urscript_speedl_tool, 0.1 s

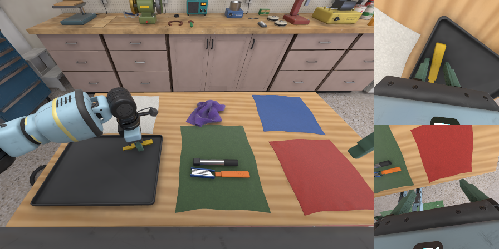R 410 258 154, 1 100 0, 100 -1 0, 110. L -188 481 322, 0 100 0, 30 0 -95, 36. Base. Head 0 49. Camera 1357, 0 75 66, 100 0 0

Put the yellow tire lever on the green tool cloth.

speedl(in_tool([0.000, 0.000, 0.000, 0.00, 0.00, 0.00]), a=5) # right
rq_move(0) # right
speedl(in_tool([0.000, 0.000, 0.000, 0.00, 0.00, 0.00]), a=5) # left
rq_move(255) # left
set_base([0.000, 0.000, 0.00])
set_head([0.00, 0.00])
